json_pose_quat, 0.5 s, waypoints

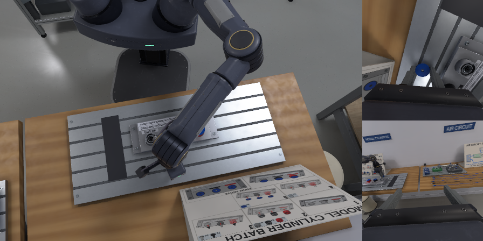R 237 -497 274, 91 30 -30, 31 -95 -2, 110. L 620 187 25, 0 0 -100, -85 -53 0, 38. Base. Camera 759 202 876, -32 1 -95, -10 99 4
{"right": {"position": [0.237, -0.497, 0.274], "rotation": [0.100, -0.796, -0.122, -0.584], "gripper": 0.110}, "left": {"position": [0.620, 0.187, 0.025], "rotation": [0.001, 0.874, -0.486, -0.002], "gripper": 0.038}, "base": [0.000, 0.000, 0.000]}

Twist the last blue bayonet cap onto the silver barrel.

{"right": {"rotation": [0.099, -0.796, -0.122, -0.585]}, "left": {"position": [0.572, 0.149, 0.065], "rotation": [-0.001, 0.981, -0.194, 0.000], "gripper": 0.000}}
